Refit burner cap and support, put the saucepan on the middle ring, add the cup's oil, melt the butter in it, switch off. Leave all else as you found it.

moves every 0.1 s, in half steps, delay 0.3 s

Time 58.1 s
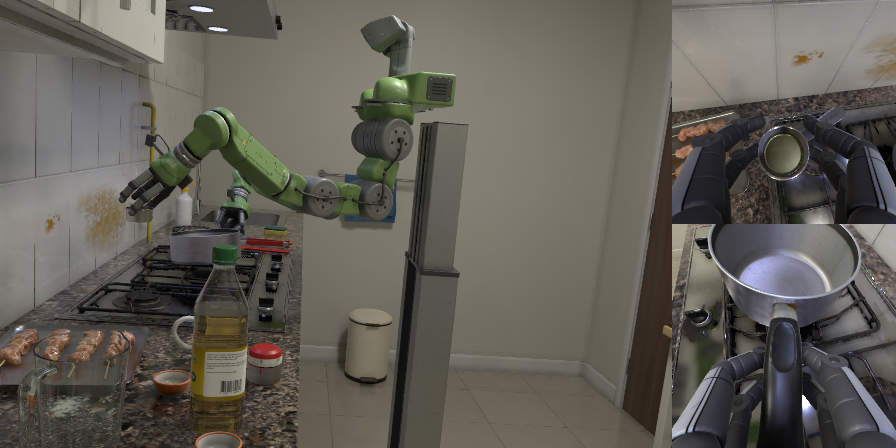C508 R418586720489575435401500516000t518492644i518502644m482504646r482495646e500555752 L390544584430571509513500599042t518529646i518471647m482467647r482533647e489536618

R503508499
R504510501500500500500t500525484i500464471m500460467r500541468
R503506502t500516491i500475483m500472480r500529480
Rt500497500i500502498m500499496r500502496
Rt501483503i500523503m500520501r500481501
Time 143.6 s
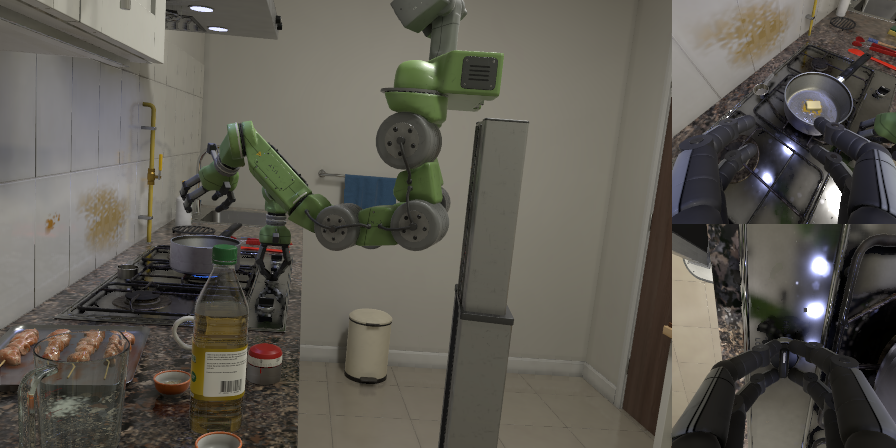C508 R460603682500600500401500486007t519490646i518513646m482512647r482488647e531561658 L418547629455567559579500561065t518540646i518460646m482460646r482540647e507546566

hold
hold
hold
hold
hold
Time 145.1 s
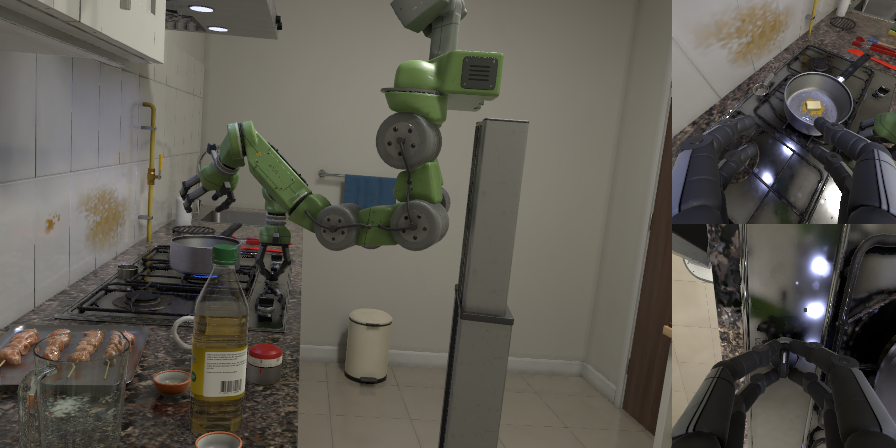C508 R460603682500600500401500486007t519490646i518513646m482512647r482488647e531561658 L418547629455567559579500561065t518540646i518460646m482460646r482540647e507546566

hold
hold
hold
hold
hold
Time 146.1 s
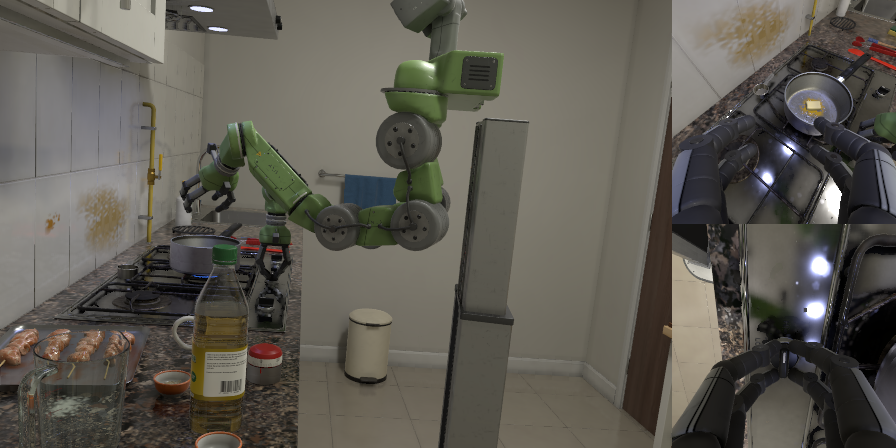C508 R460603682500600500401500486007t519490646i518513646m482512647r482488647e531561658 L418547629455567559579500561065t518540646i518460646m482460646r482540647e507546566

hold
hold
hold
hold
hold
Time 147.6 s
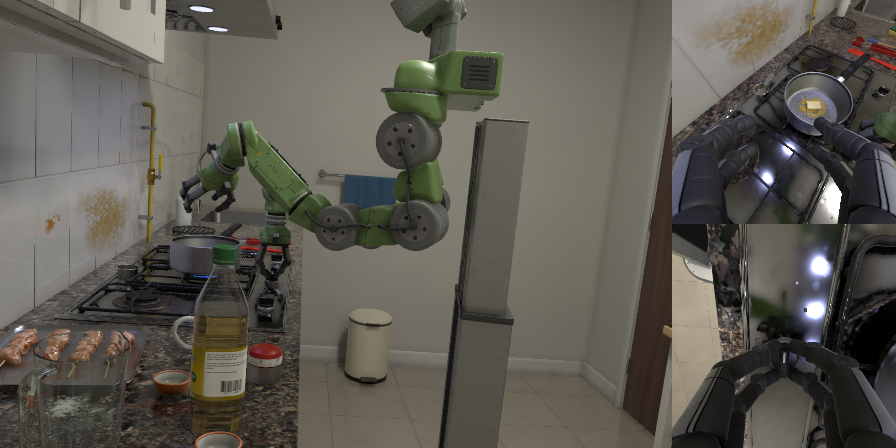C508 R460603682500600500401500486007t519490646i518513646m482512647r482488647e531561658 L418547629455567559579500561065t518540646i518460646m482460646r482540647e507546566

hold
hold
hold
hold
hold
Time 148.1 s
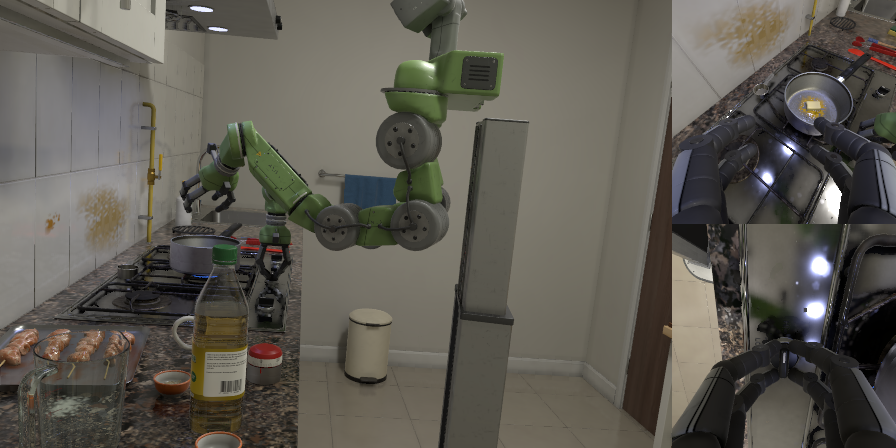C508 R460603682500600500401500486007t519490646i518513646m482512647r482488647e531561658 L418547629455567559579500561065t518540646i518460646m482460646r482540647e507546566

hold
hold
hold
hold
hold
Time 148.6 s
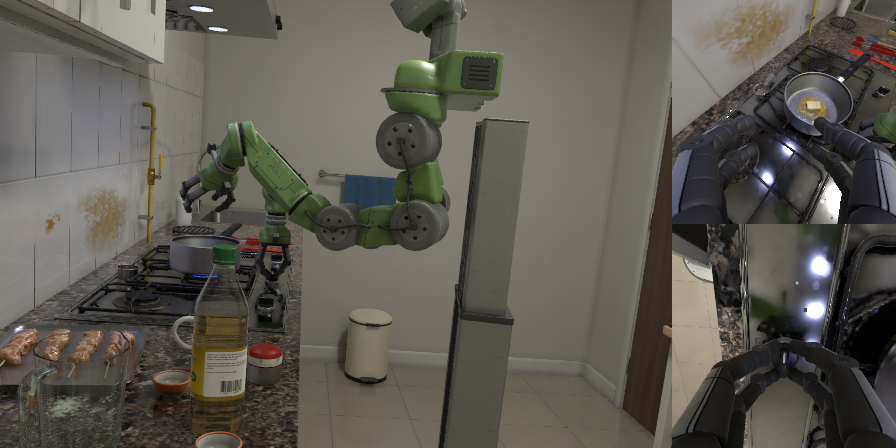C508 R460603682500600500401500486007t519490646i518513646m482512647r482488647e531561658 L418547629455567559579500561065t518540646i518460646m482460646r482540647e507546566

hold
hold
hold
hold
hold
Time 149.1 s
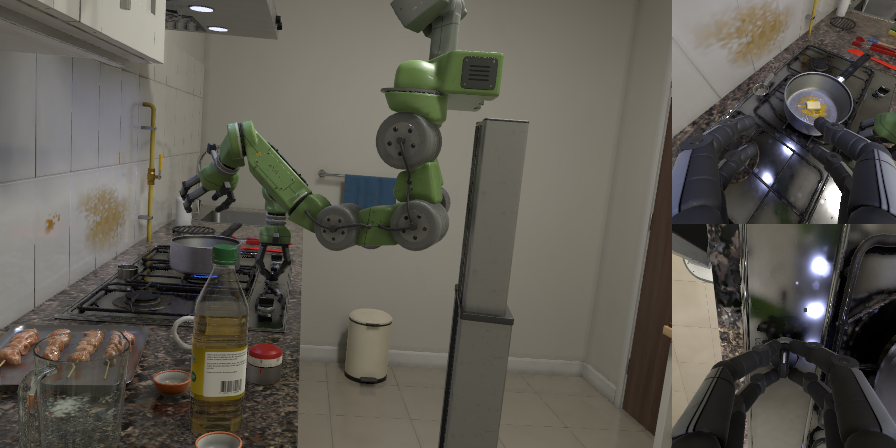C508 R460603682500600500401500486007t519490646i518513646m482512647r482488647e531561658 L418547629455567559579500561065t518540646i518460646m482460646r482540647e507546566

hold
hold
hold
hold
hold
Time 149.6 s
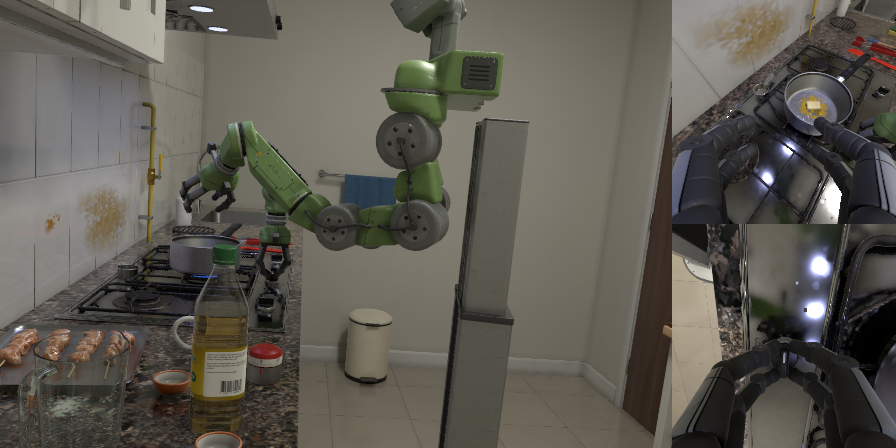C508 R460603682500600500401500486007t519490646i518513646m482512647r482488647e531561658 L418547629455567559579500561065t518540646i518460646m482460646r482540647e507546566

hold
hold
hold
hold
hold
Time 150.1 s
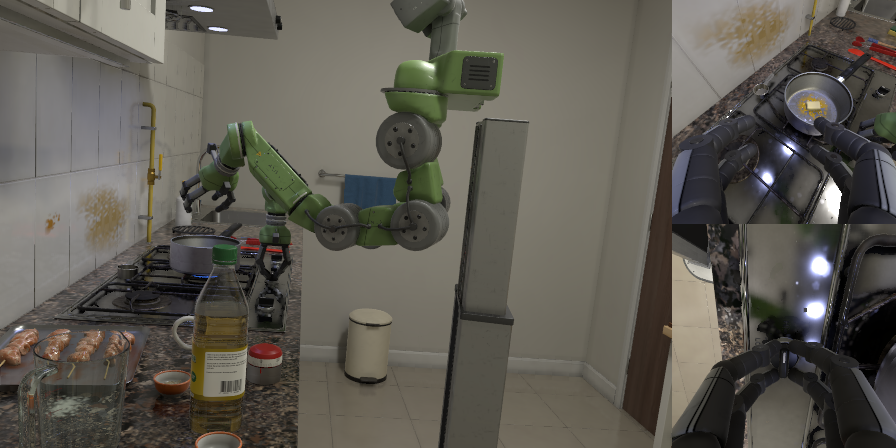C508 R460603682500600500401500486007t519490646i518513646m482512647r482488647e531561658 L418547629455567559579500561065t518540646i518460646m482460646r482540647e507546566

hold
hold
hold
hold
hold
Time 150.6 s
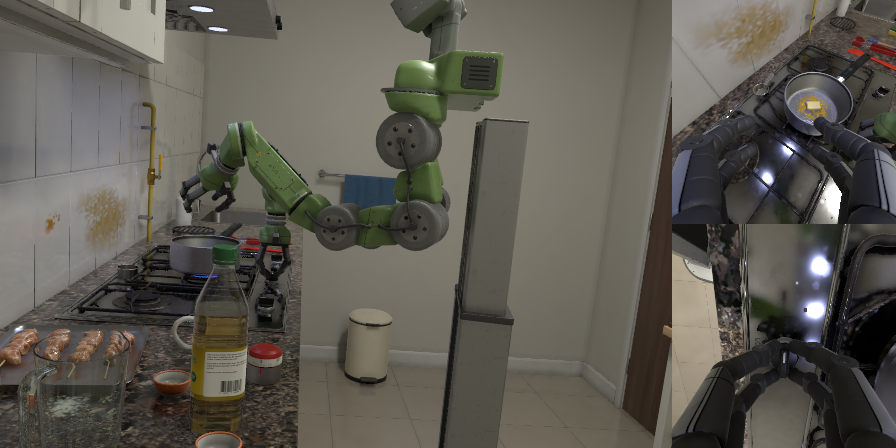C508 R460603682500600500401500486007t519490646i518513646m482512647r482488647e531561658 L418547629455567559579500561065t518540646i518460646m482460646r482540647e507546566

hold
hold
hold
hold
hold
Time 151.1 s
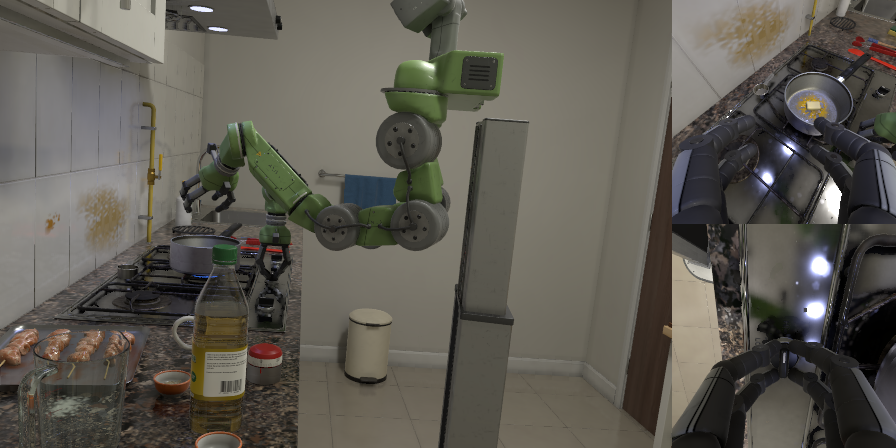C508 R460603682500600500401500486007t519490646i518513646m482512647r482488647e531561658 L418547629455567559579500561065t518540646i518460646m482460646r482540647e507546566

hold
hold
hold
hold
hold
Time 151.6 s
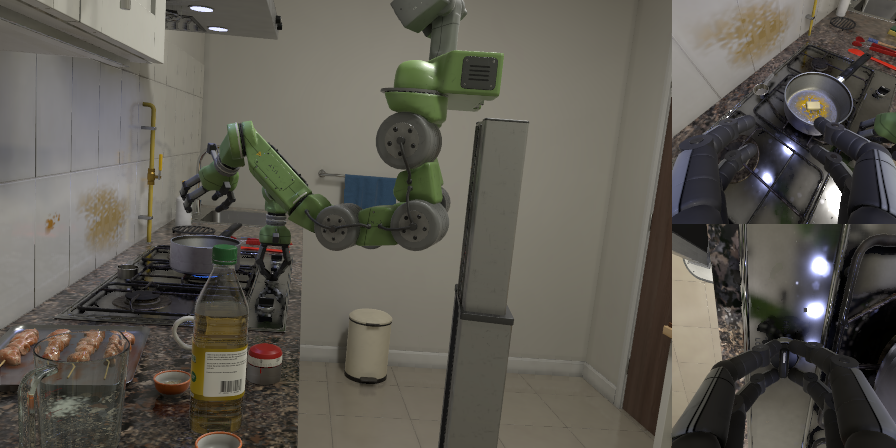C508 R460603682500600500401500486007t519490646i518513646m482512647r482488647e531561658 L418547629455567559579500561065t518540646i518460646m482460646r482540647e507546566

hold
hold
hold
hold
hold
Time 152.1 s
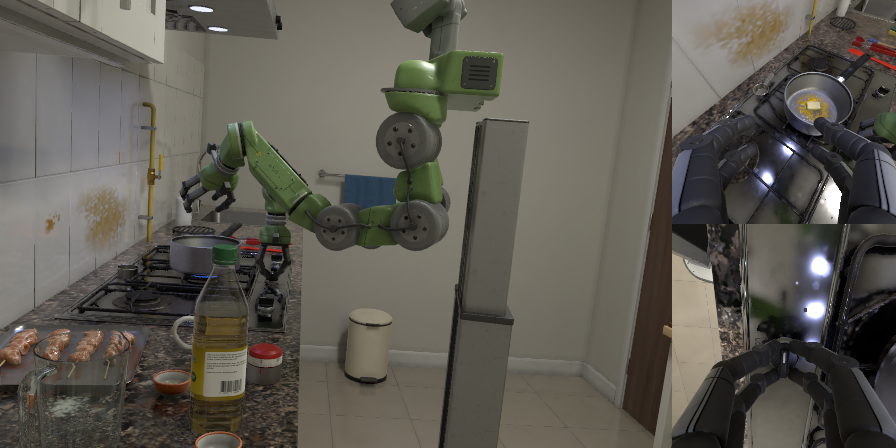C508 R460603682500600500401500486007t519490646i518513646m482512647r482488647e531561658 L418547629455567559579500561065t518540646i518460646m482460646r482540647e507546566

hold
hold
hold
hold
hold
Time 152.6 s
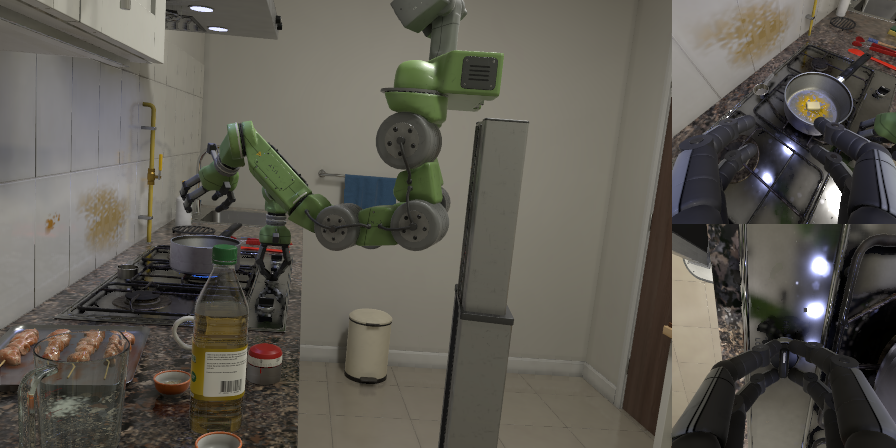C508 R460603682500600500401500486007t519490646i518513646m482512647r482488647e531561658 L418547629455567559579500561065t518540646i518460646m482460646r482540647e507546566

hold
hold
hold
hold
hold
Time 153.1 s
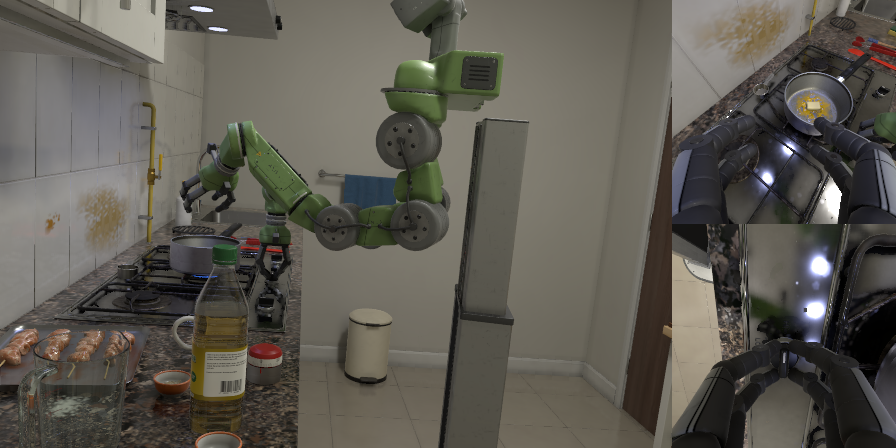C508 R460603682500600500401500486007t519490646i518513646m482512647r482488647e531561658 L418547629455567559579500561065t518540646i518460646m482460646r482540647e507546566

hold
hold
hold
hold
hold
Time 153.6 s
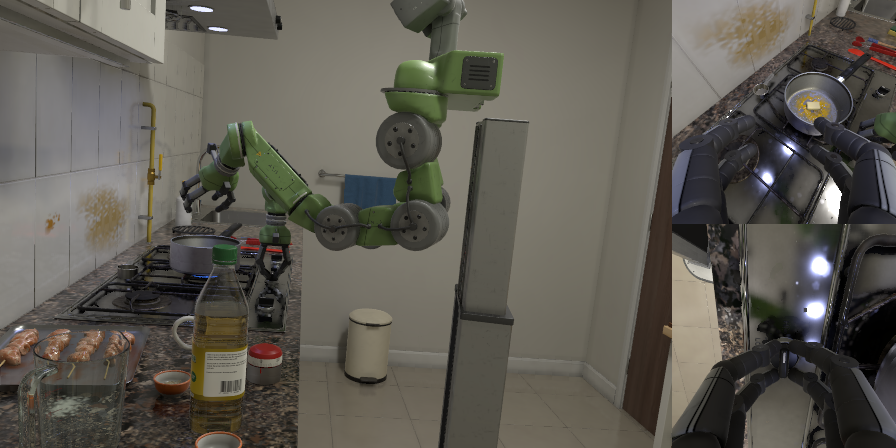C508 R460603682500600500401500486007t519490646i518513646m482512647r482488647e531561658 L418547629455567559579500561065t518540646i518460646m482460646r482540647e507546566

hold
hold
hold
hold
hold
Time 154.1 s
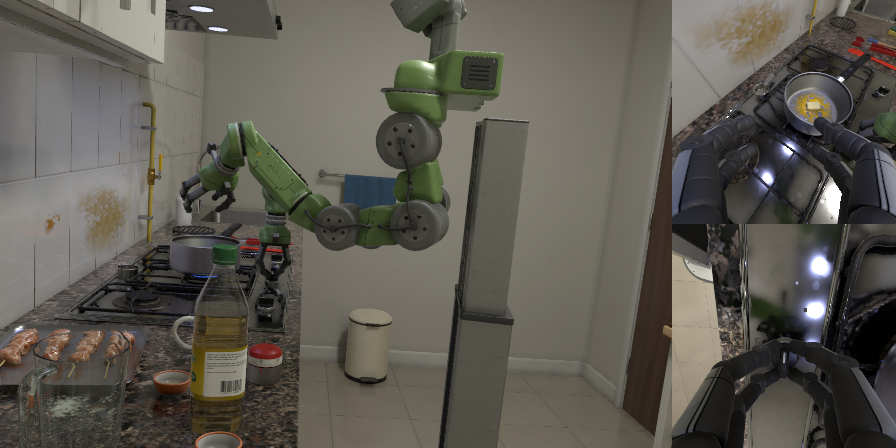C508 R460603682500600500401500486007t519490646i518513646m482512647r482488647e531561658 L418547629455567559579500561065t518540646i518460646m482460646r482540647e507546566

hold
hold
hold
hold
hold
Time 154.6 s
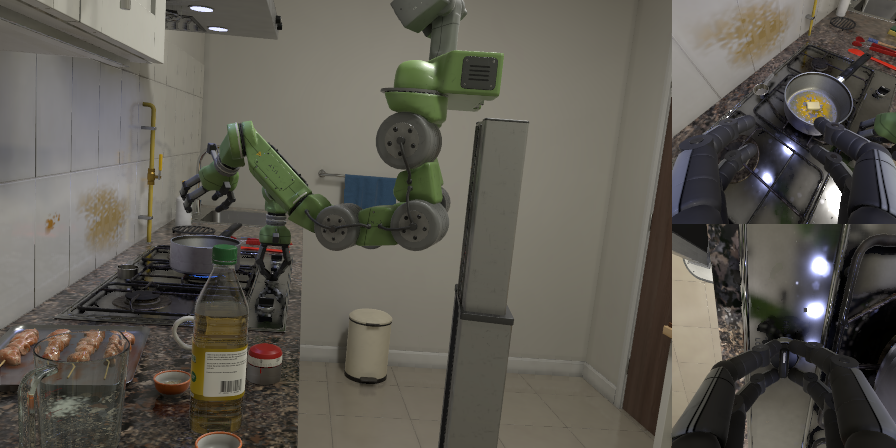C508 R460603682500600500401500486006t519490646i518513646m482512647r482488647e531561658 L418547629455567559579500561065t518540646i518460646m482460646r482540647e507546566

hold
hold
hold
hold
hold
